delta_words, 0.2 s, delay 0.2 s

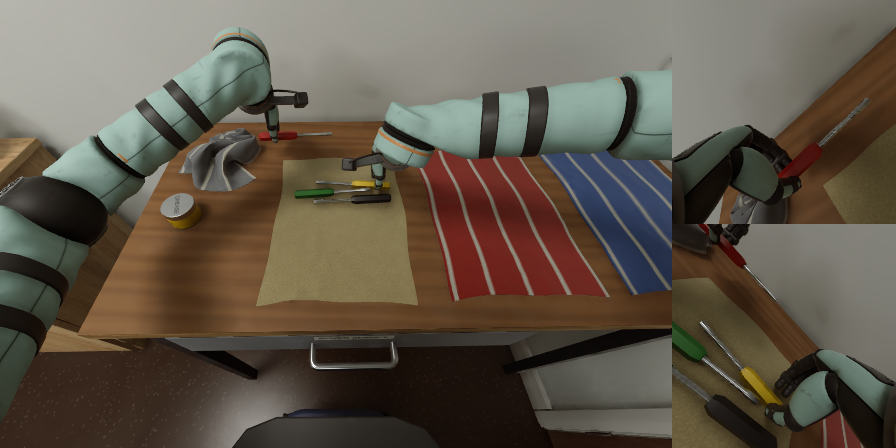R 85 382 391, 0 100 0, 3 0 100, 19, tips 13 25 104, 18 57 105, 3 56 105. L -130 341 483, 0 100 0, 15 0 -99, 11, tips 13 -29 103, 17 -52 105, 4 -53 105. Base. Head 0 39. Camera 526, 0 81 59, 100 0 0

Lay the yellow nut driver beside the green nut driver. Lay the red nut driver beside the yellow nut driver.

R right 6 up 28 away 2 tipaway 0 open 6t500496501i500500500m500502500 L right 8 down 2 near 14 cw 2 close 11t502483493i500511497m500505498 B500500500
